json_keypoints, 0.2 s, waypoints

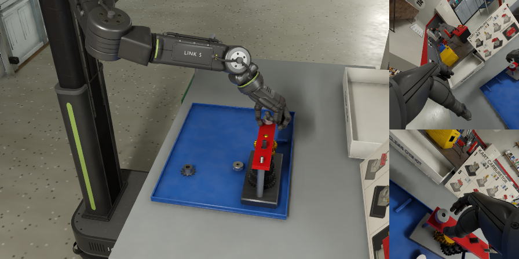R 606 -359 152, -1 0 -100, 100 -4 -1, 37, tips 13 14 105, 20 63 106, 5 64 105, -8 34 56, -18 33 51. L 499 -103 486, 0 0 -100, -100 0 0, 81, tips 13 10 103, 18 -89 104, 3 -90 105, -11 -90 102, -24 -88 86. Base. Camera 645 -1301 797, -20 79 -58, 97 22 -4
{"right": {"points": [606.5, -359.2, 271.7, 577.4, -358.0, 151.8, 634.3, -360.6, 151.5], "thumb": [12.6, 13.7, 104.8], "index": [19.6, 62.8, 105.6], "middle": [4.9, 63.8, 105.3], "ring": [-8.4, 33.9, 55.8], "little": [-18.2, 33.0, 50.5]}, "left": {"points": [499.5, -102.9, 606.2, 449.1, -102.6, 486.2, 549.7, -102.6, 486.1], "thumb": [12.7, 10.3, 103.3], "index": [17.7, -89.0, 104.3], "middle": [3.3, -89.5, 105.2], "ring": [-10.5, -90.1, 102.1], "little": [-23.7, -87.9, 85.7]}, "base": [0.0, 0.0, 0.000]}

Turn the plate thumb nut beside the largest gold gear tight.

{"right": {"points": [616.5, -338.3, 271.3, 587.0, -337.5, 151.4, 645.1, -340.2, 151.2], "thumb": [13.1, 14.3, 104.8], "index": [19.6, 63.6, 105.5], "middle": [4.9, 63.9, 105.4], "ring": [-8.4, 33.9, 55.9], "little": [-17.9, 32.5, 50.2]}, "left": {"points": [500.9, -101.9, 605.7, 450.4, -101.6, 485.8, 551.0, -101.6, 485.6]}}
